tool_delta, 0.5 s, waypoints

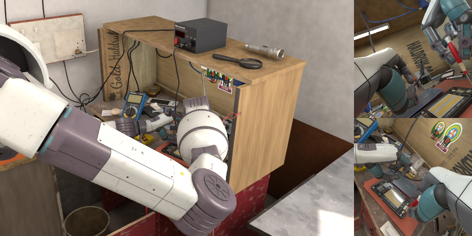R 82 732 1161, -4 100 7, 28 -5 96, 0, tips 21 44 153, 24 70 155, 9 56 79. L 44 765 1284, 73 65 21, -57 75 -34, 0, tips 24 -45 133, 27 -72 136, 9 -54 92. Base. Camera 1592, 1 47 88, 100 -3 0

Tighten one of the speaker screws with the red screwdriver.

R500502502500501500500t502514496i502487495m500500500 L500500500t500500500i500500500m500500500 B500500500
